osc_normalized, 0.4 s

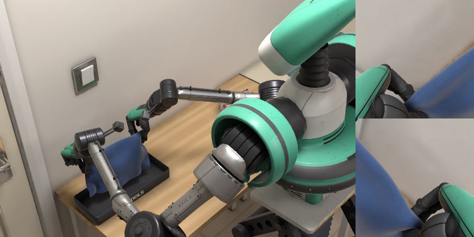R 525 135 142, -2 5 -100, 95 30 -1, 0, tips 18 35 125, 26 53 126, 6 46 125, -11 43 56, -22 42 51. L 530 343 146, 0 -2 -100, -100 8 0, 0, tips 14 -34 124, 25 -46 124, 7 -46 125, -10 -43 56, -22 -42 51. Base. Camera -501 907 1227, 58 -53 -62, -69 -72 -3

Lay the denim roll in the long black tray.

[-0.063, 0.036, -0.303, -0.004, 0.019, -0.016, 1.00, 0.000, 0.000, 0.000, 0.000, 0.000, 0.000, 0.000, 0.000, 0.000, 0.000, 0.000, 0.000, 0.000, 0.000, 0.000, -0.050, 0.051, -0.310, -0.004, 0.034, -0.007, 0.99, 0.000, 0.000, 0.000, 0.000, 0.000, 0.000, 0.000, 0.000, 0.000, 0.000, 0.000, 0.000, 0.000, 0.000, 0.000, 0.000, 0.000, 0.000]
